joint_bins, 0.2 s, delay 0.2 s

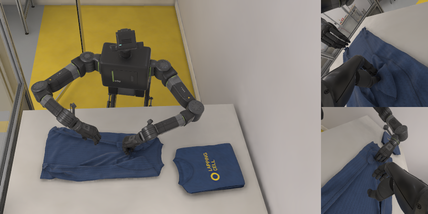R joints 96 41 -72 88 113 -80 -48, 516 -126 909, 0 0 -100, -9 100 0, 40, tips 15 19 124, 21 75 126, 4 75 125, -12 75 122, -28 77 109. L joints 90 41 -80 96 106 -65 -50, 501 85 819, 9 -1 -100, 14 99 0, 1, tips 16 -36 126, 22 -52 126, 4 -52 127, -12 -47 122, -28 -49 109. Torso joints 173. Base. Camera 1575 211 2465, -65 1 -76, -7 99 8

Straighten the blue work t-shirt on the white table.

128 128 128 128 128 128 128 108 128 128 128 128 128 128 128 128 128 128 128 128 128 128 128 130 128 129 129 129 126 130 0 128 128 128 128 128 128 128 128 128 128 128 128 128 128 128 128 128 128 128
